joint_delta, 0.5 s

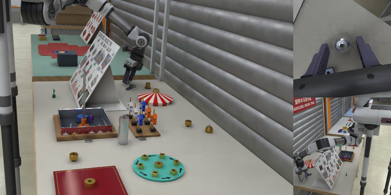R joints -61 103 126 93 83 71 19, 675 265 25, -22 22 -95, 70 71 0, 50. Torso joints 677. Base. Camera 224 -1417 509, 30 90 -31, 95 -29 7

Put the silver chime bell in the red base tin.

R498493505497505493502500 B500500500
